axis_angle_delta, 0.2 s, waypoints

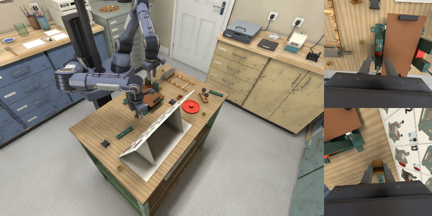R 587 -168 88, 0 0 -100, 97 -25 0, 29. L 461 84 152, 0 0 -100, -3 -100 0, 37. Base. Camera 1024 -538 777, -40 54 -74, 78 63 4

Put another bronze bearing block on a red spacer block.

right position: -1.1 0.8 4.7; rotation: 0.00 0.00 -1.00 15.5; gripper: 1.9
left position: 0.9 0.5 4.3; rotation: 0.00 0.00 -1.00 9.5; gripper: 5.2
base: 0.0 0.0 0.0
